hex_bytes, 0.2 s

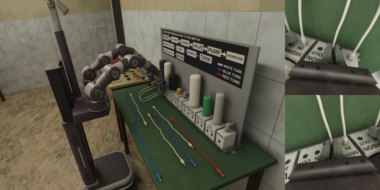R 115 700 1385, 17 95 28, -33 -21 92, 13. L 66 700 1516, 30 95 -10, -33 21 92, 13. Base. Camera 759, -4 46 89, 100 9 0

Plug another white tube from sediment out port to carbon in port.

7F07FE80A800800800FFF7F2803810800800800FFF800800800
